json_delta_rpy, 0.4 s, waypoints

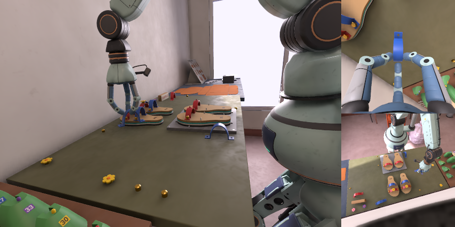R 491 98 110, 1 0 -100, -36 93 0, 21, tips 0 -20 146, 17 11 147, -14 8 145. Base. Camera 161 571 254, 33 -90 -29, -94 -32 -8

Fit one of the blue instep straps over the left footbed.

{"arm": {"position": {"x": -69.1, "y": -55.2, "z": 25.6}, "rotation": {"roll": 0.0, "pitch": 0.5, "yaw": -44.3}, "grip": 0.13, "thumb": {"thumb_x": 0.0, "thumb_y": 2.1, "thumb_z": -0.7}, "index": {"index_x": -2.0, "index_y": -2.4, "index_z": -0.9}, "middle": {"middle_x": -0.3, "middle_y": 0.3, "middle_z": -0.4}}}
